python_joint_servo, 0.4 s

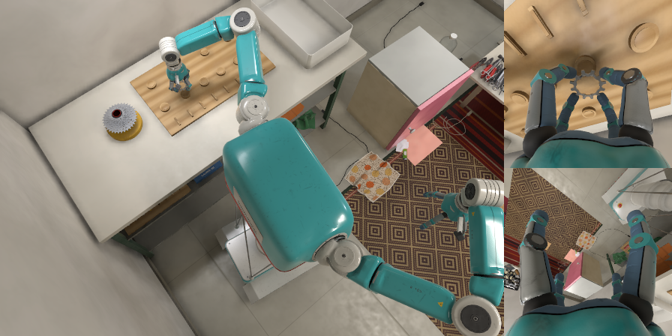R joints 113 84 -81 114 -60 98 145, 376 -304 282, 0 0 -100, 0 100 0, 126, tips 0 -73 123, 72 0 123, 0 72 123, -72 0 123. L joints 87 78 115 108 81 76 42, -80 655 77, 0 0 -100, -90 -45 0, 47, tips 0 30 123, 31 0 123, 0 -30 123, -30 0 123. Torso joints 386. Base. Camera -237 -268 1332, 17 33 -93, 87 -49 -1
right.servo_j([1.968, 1.474, -1.413, 1.987, -1.045, 1.707, 2.524])
right.gripper.move(0.126)
right.move_thumb(0.000, -0.073, 0.123)
right.move_index(0.072, 0.000, 0.123)
right.move_middle(0.000, 0.072, 0.123)
right.move_ring(-0.072, 0.000, 0.123)
left.servo_j([1.520, 1.364, 2.011, 1.881, 1.421, 1.319, 0.725])
left.gripper.move(0.047)
left.move_thumb(0.000, 0.030, 0.123)
left.move_index(0.031, 0.000, 0.123)
left.move_middle(0.000, -0.030, 0.123)
left.move_ring(-0.030, 0.000, 0.123)
torso.move(0.386)
base.move(0.000, 0.000, 0.000)

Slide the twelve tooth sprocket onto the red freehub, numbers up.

left.servo_j([1.465, 1.626, 1.991, 1.730, 1.339, 1.341, 0.603])
left.gripper.move(0.032)
left.move_thumb(0.000, 0.028, 0.122)
left.move_index(0.027, 0.000, 0.122)
left.move_middle(0.000, -0.026, 0.122)
left.move_ring(-0.026, 0.000, 0.122)
